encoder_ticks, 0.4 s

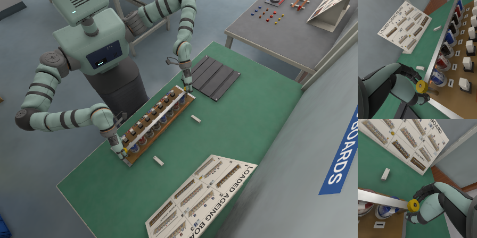R joints 94 62 -65 100 88 -102 109, 643 -200 99, 0 0 -100, 95 -31 0, 36, tips 12 15 104, 20 64 106, 5 64 106. L joints 132 87 -119 120 88 -46 61, 554 241 100, 0 0 -100, -95 32 0, 36, tips 13 -14 105, 20 -63 105, 5 -63 105. Torso joints 120. Base. Camera 989 -126 832, -38 26 -89, 62 78 -3
3120,2754,1305,3184,3047,888,3292,36,12,15,104,20,64,106,5,64,106,3552,3040,690,3413,3049,1529,2744,36,13,-14,105,20,-63,105,5,-63,105,120,0,0,2048

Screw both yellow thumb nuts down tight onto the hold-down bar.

3010,2810,1436,3144,3126,1183,2585,36,12,15,104,20,63,106,5,64,105,3626,2891,637,3437,3061,1183,3485,36,13,-15,104,20,-63,105,5,-63,105,120,0,0,2048
